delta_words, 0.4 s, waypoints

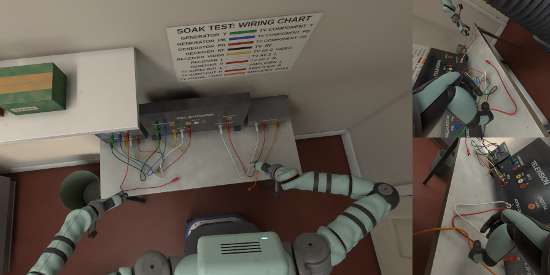R 237 1167 203, 11 98 18, -85 0 52, 10, tips 15 23 91, 14 56 92, 6 37 62. L -347 1096 76, -16 92 37, -92 0 -40, 8, tips 15 -25 91, 15 -54 92, 5 -37 62. Base. Camera 1218, 0 96 28, 100 0 0

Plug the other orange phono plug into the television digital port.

R down 31 tipaway 0t500500500i500499500m500500500 L right 0 tipaway 0 close 1t500500500i500500500m500500500
